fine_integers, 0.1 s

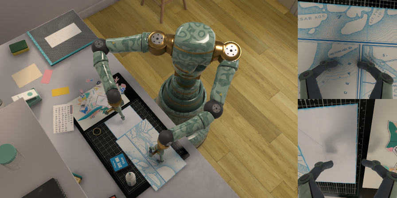R 347 -310 21, 4 6 -100, -63 -77 -8, 44, tips 0 -28 85, 0 27 85. L 529 -93 6, 26 -23 -94, -64 -77 1, 30, tips 0 21 85, 0 -20 85. Camera 963 -39 1364, -48 -9 -87, -19 98 0
34697,-30954,2120,-28896,10306,-293,4377,0,-2762,8470,0,2705,8493,52917,-9298,587,27939,-10147,4992,3010,0,2067,8543,0,-2033,8532

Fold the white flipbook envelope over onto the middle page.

34700,-31065,1807,-28901,10332,-304,4367,0,-2789,8480,0,2728,8497,52914,-9224,114,27968,-10157,4951,2688,0,1800,8623,0,-2019,8714
